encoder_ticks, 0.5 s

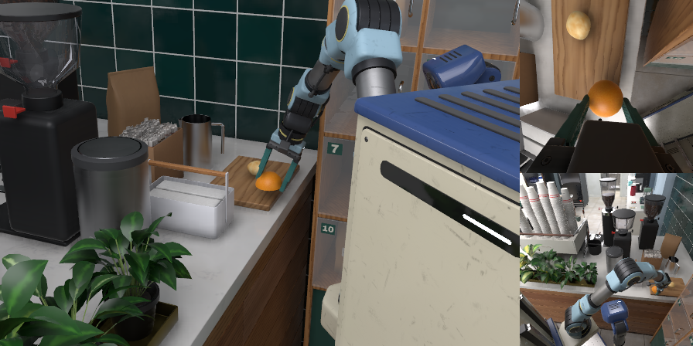R joints 114 39 11 96 15 33 18, 45 -745 993, 18 -30 -94, -66 67 -34, 58. Torso joints 732. Camera 687 459 1604, -41 -82 -40, -90 44 3
3346,2491,2173,3137,2216,2420,2255,58,732

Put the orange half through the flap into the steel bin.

3325,2390,2172,3165,2238,2454,2138,51,732
